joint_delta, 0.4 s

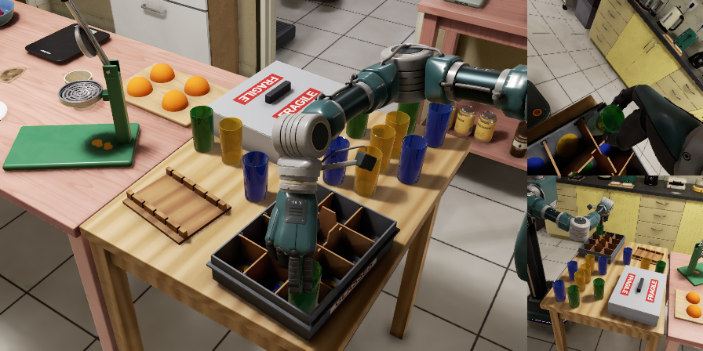R joints 77 19 -83 102 99 -64 -32, 392 146 113, -3 -1 -100, -36 93 0, 45, tips 15 16 124, 24 77 125, 6 76 125, -10 42 56, -22 41 51. Torso joints 637. Camera 130 726 832, 39 -67 -63, -87 -50 0

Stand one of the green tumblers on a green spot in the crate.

R489502494499490507494485t501512498i499492499m500495499r500500500l501499500
